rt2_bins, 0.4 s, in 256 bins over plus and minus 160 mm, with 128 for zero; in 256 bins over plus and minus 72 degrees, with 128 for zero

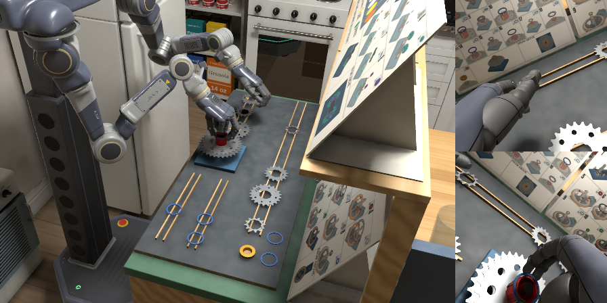R 436 6 102, 1 0 -100, 100 0 1, 35, tips 15 21 124, 24 71 125, 6 71 125, -10 42 56, -22 42 51. L 464 206 85, 5 -29 -96, -100 -2 -5, 0, tips 64 -96 79, 23 -81 105, 5 -85 111, -13 -78 106, -32 -68 91. Base. Camera 780 -1077 899, -23 76 -61, 95 30 3

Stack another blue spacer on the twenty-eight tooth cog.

0 128 128 121 128 128 128 201 128 128 128 128 128 128 128 128 128 128 128 128 128 128 128 128 128 128 128 128 128 255 128 128 128 128 128 128 128 128 128 128 128 128 128 128 128 128 128 128
